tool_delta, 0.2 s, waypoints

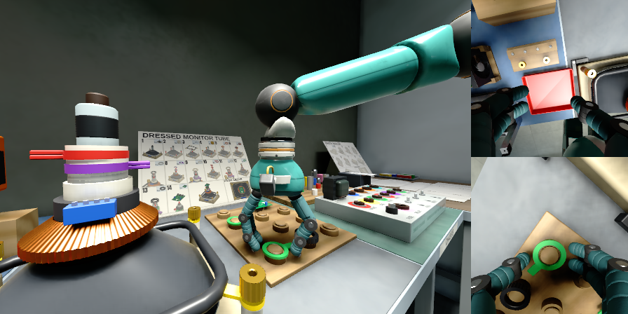R 70 159 272, 0 100 1, -94 0 34, 49, tips 0 -34 146, 12 32 147, -12 32 147. L -361 -33 120, 0 100 0, 96 0 28, 53, tips 0 36 145, 12 -34 146, -12 -35 147. Base. Head -7 2. Camera 196, 0 4 100, 100 0 0

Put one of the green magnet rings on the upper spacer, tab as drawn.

R500500506500500500501t500499500i500499500m500500500 L500500500500500500501t500500500i500501500m500501500 B500500500 E500500
